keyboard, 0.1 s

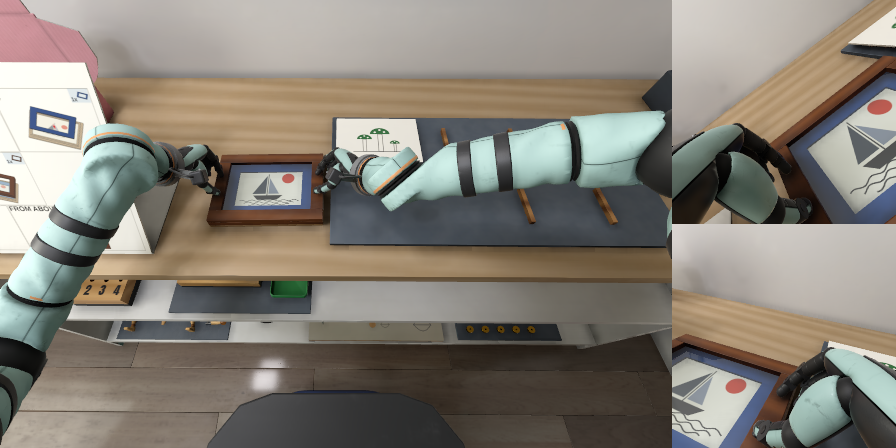R -32 463 374, -63 77 2, 0 -2 100, 18, tips 16 18 104, 14 62 106, 5 36 62. L -228 461 370, 20 98 2, 3 2 -100, 18, tips 13 -19 104, 13 -61 105, 5 -37 62. Base. Head 0 46. Camera 1257, 0 86 51, 100 0 0

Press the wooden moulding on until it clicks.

R> z3 thumb 0 -2 0 index -1 1 0 L> z4 thumb 0 2 0 index -1 -1 0
